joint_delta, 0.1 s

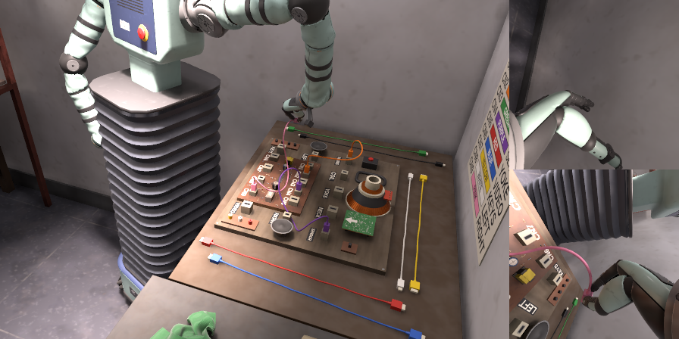R joints 25 111 -86 120 0 37 -25, 220 -392 983, 55 12 -82, -21 98 0, 0, tips 12 29 103, 14 45 105, 5 38 53. L joints -36 16 -38 55 27 92 99, 51 303 782, 94 1 35, -27 -61 74, 81, tips 13 10 103, 18 -89 104, 3 -90 105. Torso joints 391. Base. Camera -770 -1116 1613, 61 55 -56, 69 -72 4

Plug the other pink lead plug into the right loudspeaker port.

R456551451516605520413500t502511496i502489496m500500500 Lt500500500i500500500m500500500 B500500500
